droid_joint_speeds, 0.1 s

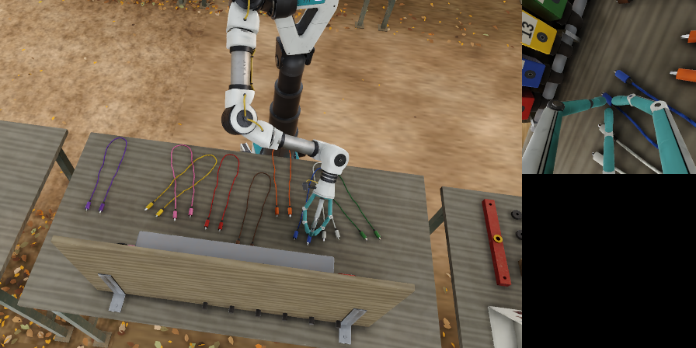R joints 56 17 -105 86 15 -87 -58, 638 -77 27, 61 -37 -71, -60 36 -71, 12, tips 0 -12 200, 11 6 200, -11 6 200. Torso joints 505. Base. Camera 1186 -474 1426, -50 16 -85, 23 97 5

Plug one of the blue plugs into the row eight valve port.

[-0.03, -0.02, -0.01, -0.11, -0.02, 0.09, 0.00, 0.93, 0.000, 0.000, 0.000, 0.000, 0.000, 0.000, 0.000, 0.000, 0.000, 0.000, 0.000, 0.000, 0.00]
